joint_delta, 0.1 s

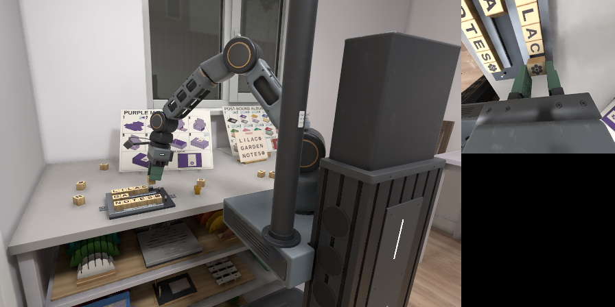R joints -42 31 102 15 39 -59, 401 352 811, 0 22 -98, 100 0 0, 28. Torso joints 388. Base. Camera -454 525 1119, 85 -47 -26, -48 -88 3

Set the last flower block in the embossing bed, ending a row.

R500504501495498503495 B500500500
